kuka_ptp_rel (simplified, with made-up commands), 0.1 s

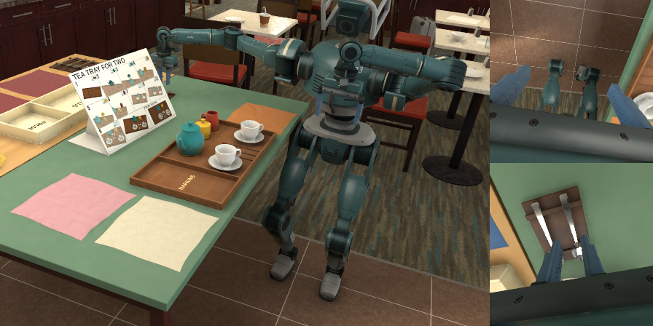R joints 84 114 -87 56 -86 90 -66, 84 -783 83, 1 1 -100, -14 99 1, 26. L joints 121 28 -94 99 -62 96 -109, 408 84 259, 0 0 -100, 0 -100 0, 110. Torso joints 327. Base. Camera 1727 359 810, -80 -35 -49, -44 90 8

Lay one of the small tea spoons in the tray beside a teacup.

R: PTP_REL {A1 0.34, A2 -0.04, A3 -1.34, A4 0.15, A5 0.43, A6 -0.96, A7 -0.20}
